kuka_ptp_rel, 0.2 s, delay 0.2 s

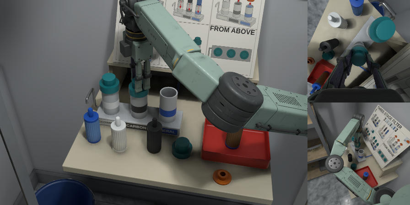R joints -52 115 80 87 65 101 91, 745 39 165, 0 0 -100, 77 -64 0, 38. Torso joints 558. Base. Camera 398 799 791, 28 -71 -65, -93 -38 1

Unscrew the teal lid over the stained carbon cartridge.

PTP_REL {A1 0.47, A2 0.07, A3 0.37, A4 -0.69, A5 -0.25, A6 0.35, A7 -23.50}
GRIP(28.8)
